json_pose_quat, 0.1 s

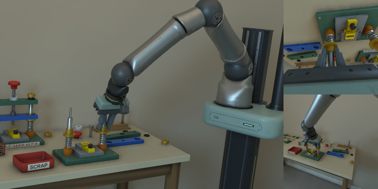R 570 -248 908, -15 -41 -90, 93 -36 0, 22. Base. Camera 1640 654 1304, -80 -56 -19, -59 80 9
{"arm": {"position": [0.570, -0.248, 0.908], "rotation": [0.128, 0.802, 0.553, -0.184], "gripper": 0.022}, "base": [0.000, 0.000, 0.000]}

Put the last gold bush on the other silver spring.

{"arm": {"gripper": 0.051}}
